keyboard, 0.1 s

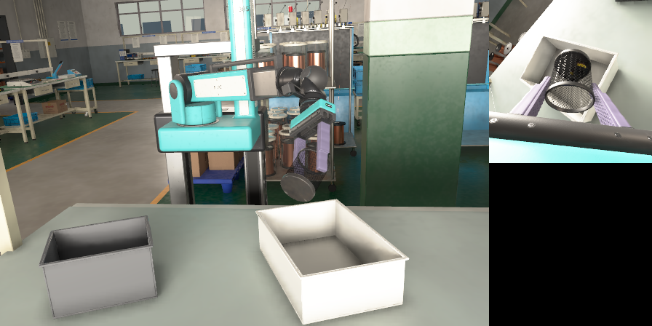R 135 319 952, -15 72 -68, -50 54 68, 79. Camera 507, -2 29 96, 100 6 0

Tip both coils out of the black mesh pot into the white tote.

> f3 s7 e1 j4 x10
